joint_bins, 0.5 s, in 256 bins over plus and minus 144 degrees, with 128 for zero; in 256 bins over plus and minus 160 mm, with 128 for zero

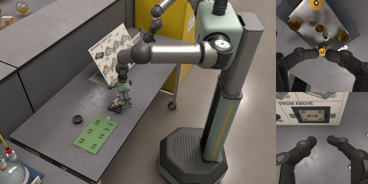R joints 100 75 -120 132 -65 -37 -108, 452 -374 143, 42 -16 -89, -36 -93 0, 17, tips 0 -18 145, 23 103 129, 0 16 146, -23 102 130. L joints 96 12 -128 86 -53 8 -83, 539 78 50, 0 0 -100, 37 -93 0, 8, tips 0 14 129, 23 -79 145, 0 -12 131, -23 -78 145. Torso joints 793. Base. Camera 368 1210 1146, 5 -74 -67, -100 -7 0

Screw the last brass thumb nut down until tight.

128 128 128 128 128 128 128 34 128 128 128 128 128 128 128 128 128 128 128 128 128 129 129 128 128 128 128 0 128 140 136 128 128 128 128 111 140 128 128 128 128 128 128 128
